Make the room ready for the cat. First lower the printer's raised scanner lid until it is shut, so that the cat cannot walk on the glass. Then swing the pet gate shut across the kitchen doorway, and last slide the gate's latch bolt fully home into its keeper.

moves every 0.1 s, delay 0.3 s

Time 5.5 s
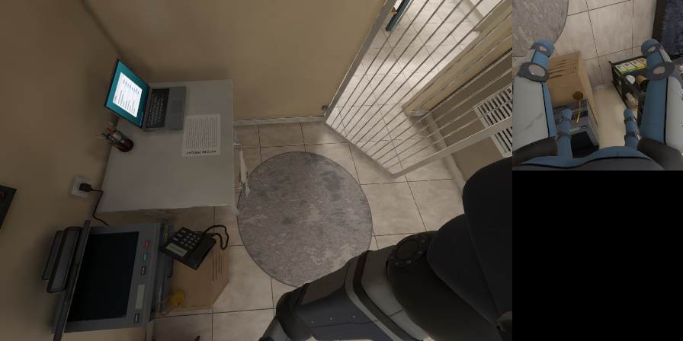C569 R477669158500599484420490441150t500414647i586500647m500586647r414500647e523630210 E406569

hold
E507499
E526497
E554494
E584490
E613487
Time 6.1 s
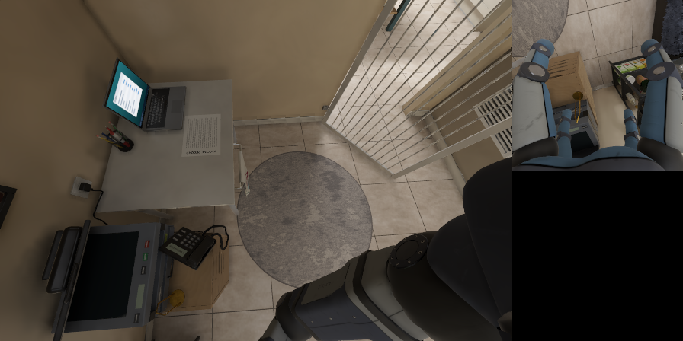C569 R477669158500599484420490441150t500414647i586500647m500586647r414500647e523630210 E407569

E636484
E653483
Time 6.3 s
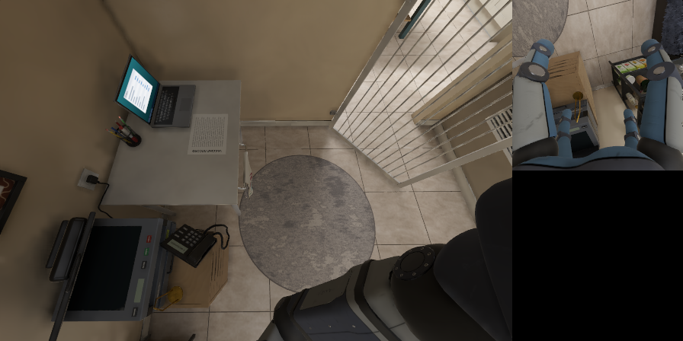C568 R470669160499599484415490448150t500414647i586500647m500586647r414500647e520630207 E412568

E662482
E662482
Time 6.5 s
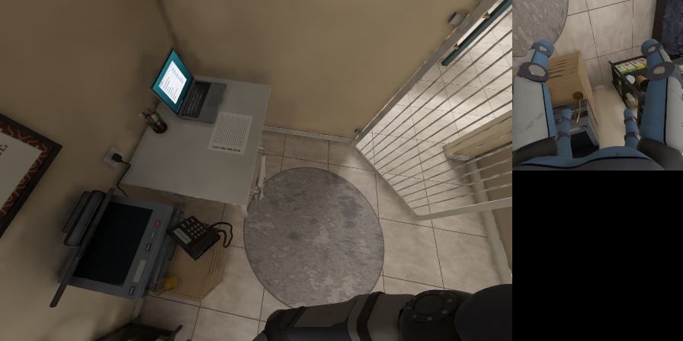C567 R454669168495599484406490468150t500414647i586500647m500586647r414500647e514630203 E424567

E654482
E639484
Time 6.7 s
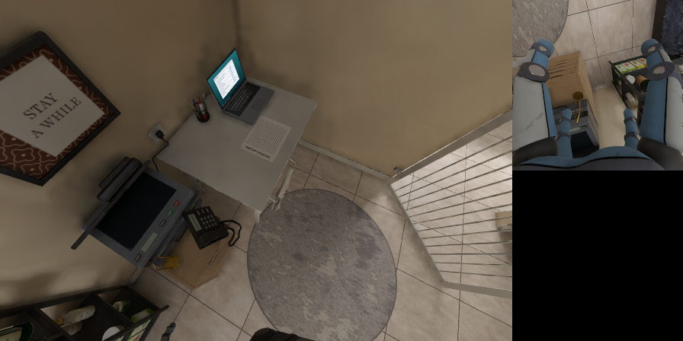C565 R435670185491599487400490499150t500414647i586500647m500586647r414500647e503631200 E443565

E617486
E589490
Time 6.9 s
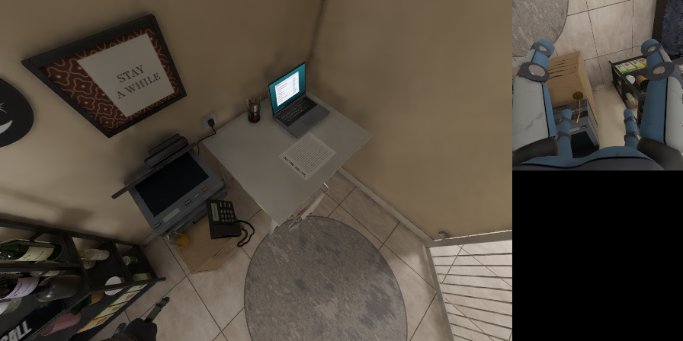C562 R422670210486599491407490534150t500414647i586500647m500586647r414500647e491631200 E463562

E556494
hold
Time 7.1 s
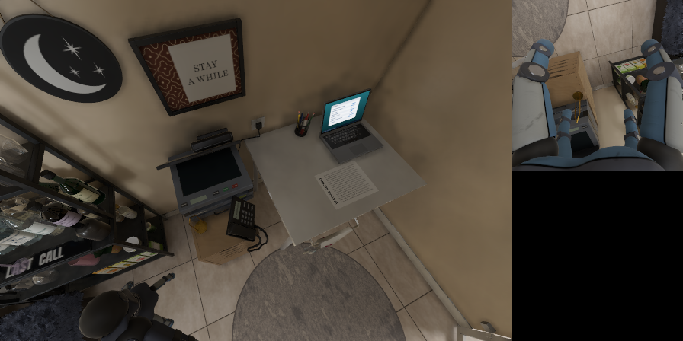C560 R419671235484599496422490562150t500414647i586500647m500586647r414500647e481632204 E482560

hold
hold
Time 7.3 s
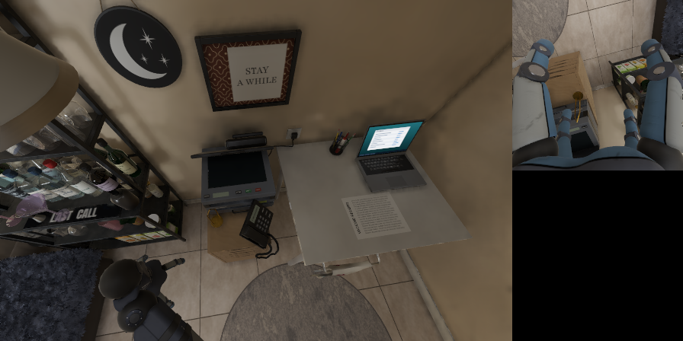C559 R421672253484599499438490578150t500414647i586500647m500586647r414500647e475632208 E494559

hold
hold
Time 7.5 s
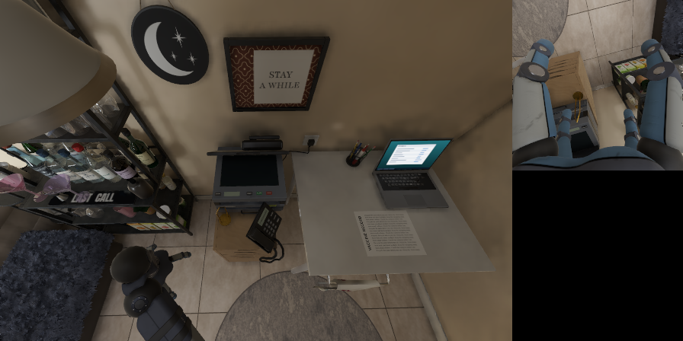C558 R423672259484599501445490583150t500414647i586500647m500586647r414500647e473633211 E499558

hold
hold
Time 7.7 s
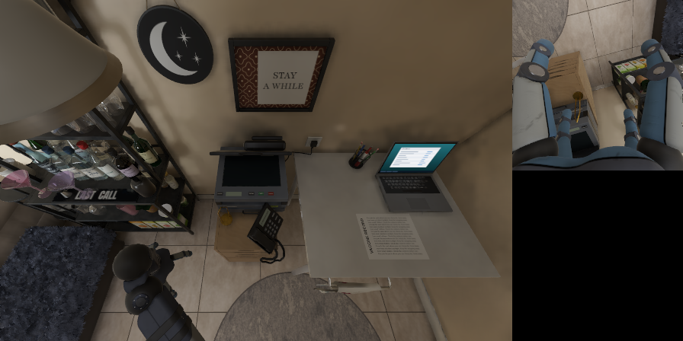C558 R424672260484599501446490584150t500414647i586500647m500586647r414500647e473633211 E500558

B504504500
B513514499
B524525498
B533534498
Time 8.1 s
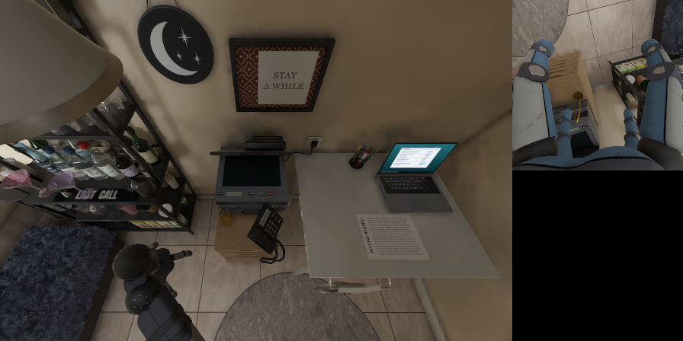C558 R424672260484599501446490584150t500414647i586500647m500586647r414500647e473633211 E500558

B537538498
B536537498
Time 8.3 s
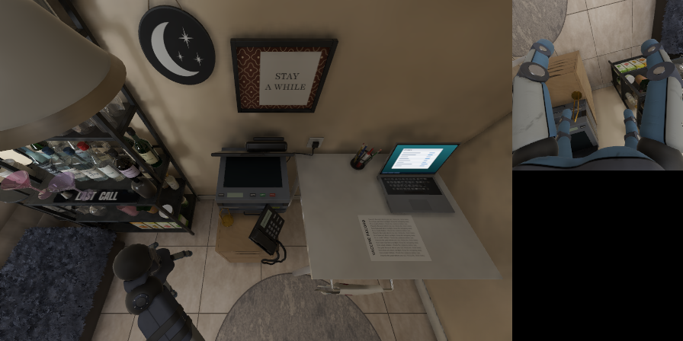C558 R424672260484599501446490584150t500414647i586500647m500586647r414500647e474633210 E500558

B530531498
B521522499
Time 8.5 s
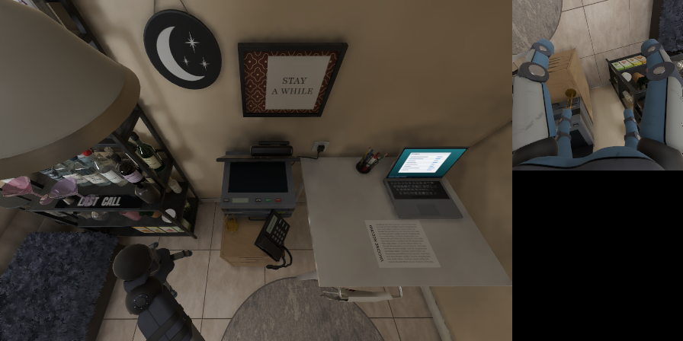C558 R424672260484599501446490584150t500414647i586500647m500586647r414500647e475633209 E500558

B509510499
hold
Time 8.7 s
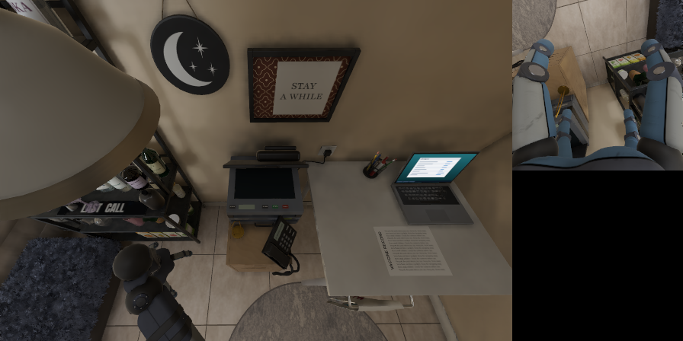C558 R424672260483599501446490584150t500414647i586500647m500586647r414500647e475633209 E500558

hold
hold
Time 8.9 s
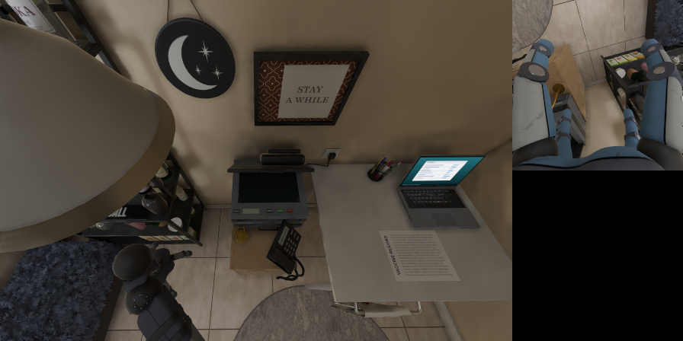C558 R424672260484599501446490584150t500414647i586500647m500586647r414500647e473633210 E500558

hold
hold
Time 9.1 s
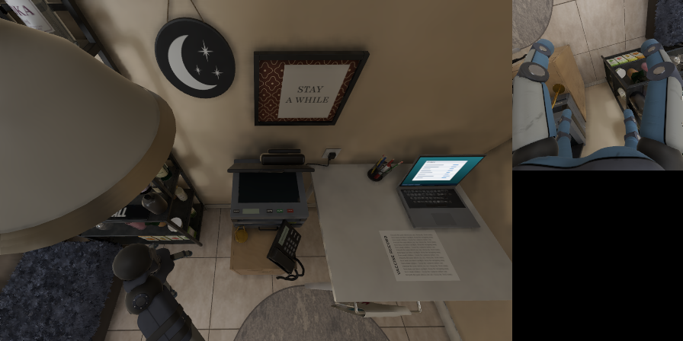C558 R424672260484599501446491584150t500414647i586500647m500586647r414500647e472633211 E500558

R503498509502504501500t500503500i497500500m500497500r503500500
R506497519504508502500t500506500i494500500m500494500r506500500
R510495528505511503500t500509500i491500500m500491500r509500500
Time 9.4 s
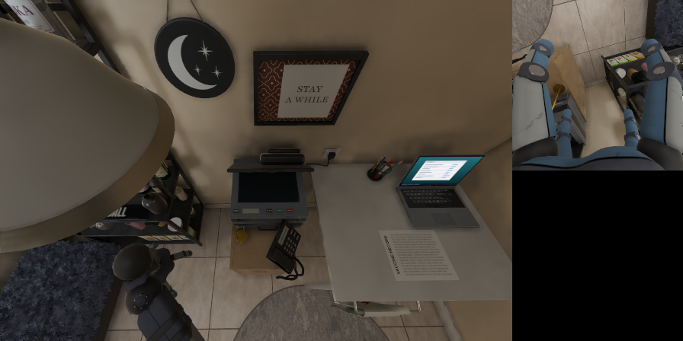C558 R424672260484599501446490584150t500414647i586500647m500586647r414500647e473633211 E500558

R512493534506513503500t500510500i490500500m500490500r510500500
R514492537508515504500t500509500i490500500m500490500r510500500
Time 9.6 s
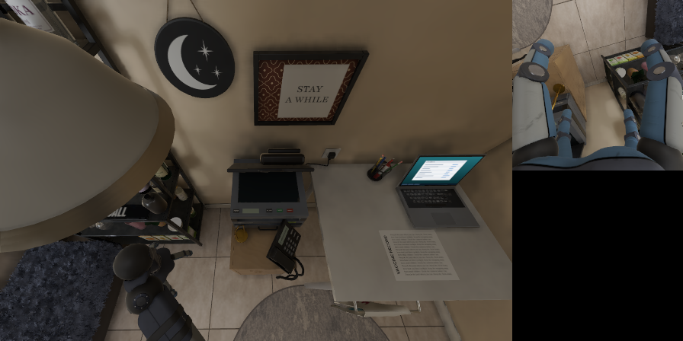C558 R424671262483599502448489585150t500415647i585500647m500585647r415500647e473633211 E500558

R516491538508516504500t500507500i490500500m500490500r510500500
R518491537508516505500t500505500i489500500m500489500r511500500
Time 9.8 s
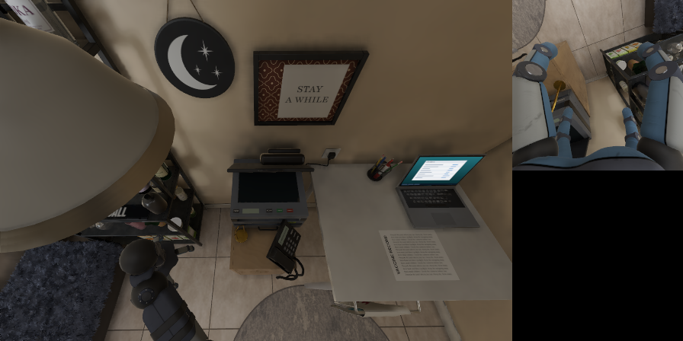C558 R426670268481598507455485588142t500421647i579500647m500579647r421500647e474632213 E500558

R519490538508515505500t500505500i489500500m500489500r511500500
R521489536508515505500t500506500i489500500m500489500r511500500
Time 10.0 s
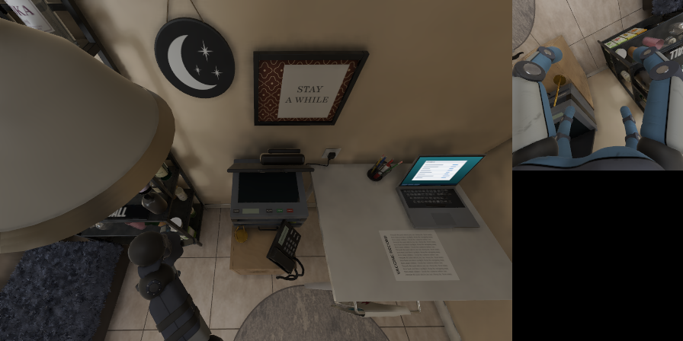C558 R429669276480597515466479592129t500427647i573500647m500573647r427500647e475632215 E500558

R522488536509516505500t500507500i489500500m500489500r511500500
R524487535509516505500t500508500i489500500m500489500r511500500
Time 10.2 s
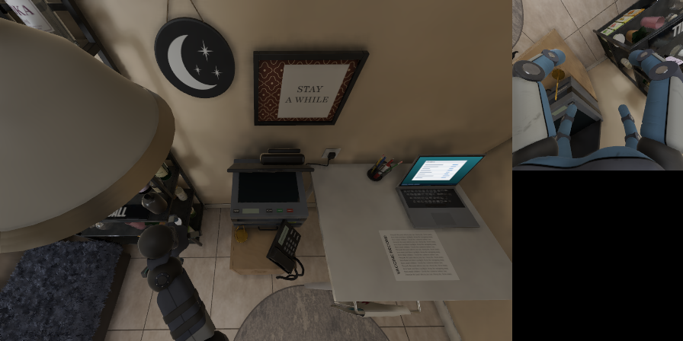C558 R433667284479595523478473594119t500431647i566500647m500566647r434500647e477632217 E500558

R525487534508515506500t500509500i489500500m500489500r511500500
R527485534508514506500t500509500i489500500m500489500r511500500
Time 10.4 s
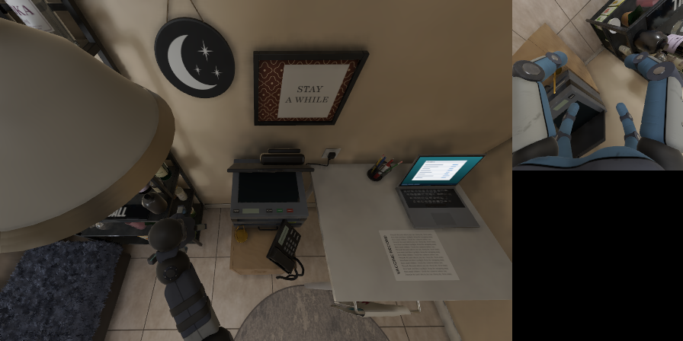C558 R437664293478593530490467594109t500434647i560500647m500560647r440500647e478631219 E500558

R528485533509515506500t500509500i488500500m500488500r512500500
R531485532509515506500t500508500i488500500m500488500r512500500
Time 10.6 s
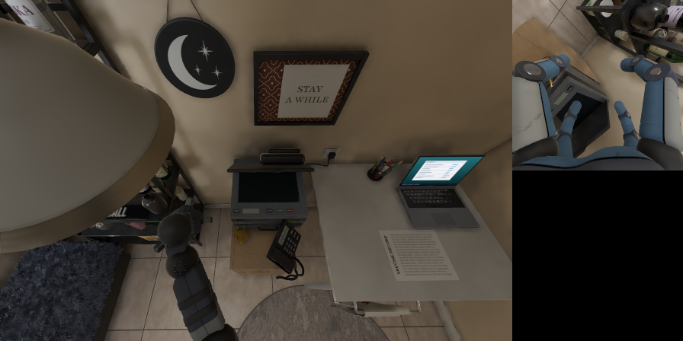C558 R442661301479590539502461592097t500439647i553500647m500553647r447500647e481631220 E500558

R532484530509515506500t500509499i488500499m500488499r512500499
R533483530509514506500t500510499i488500499m500488499r512500499e516499506
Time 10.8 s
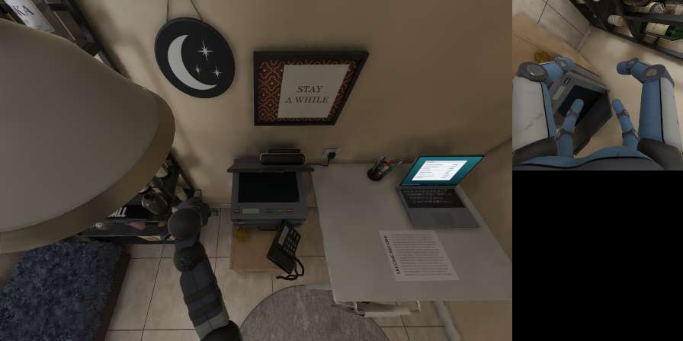C558 R448658308479586546514456589085t500445647i547500647m500547647r453500647e482630222 E500558

R534482529509514507500t500511500i488500500m500488500r512500500e517499506
R536481527510514507500t500511500i488500500m500488500r512500500
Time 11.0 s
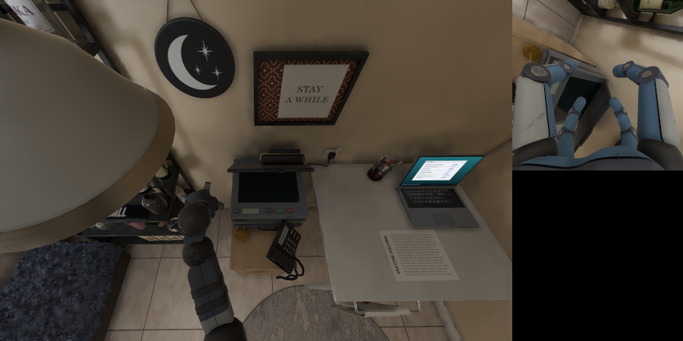C558 R454654315481582554526451583073t500451647i539500647m500539647r461500647e484630223 E500558

R534480524510513507500t500511500i488500500m500488500r512500500
R537480523510513507500t500511500i489500500m500489500r511500500
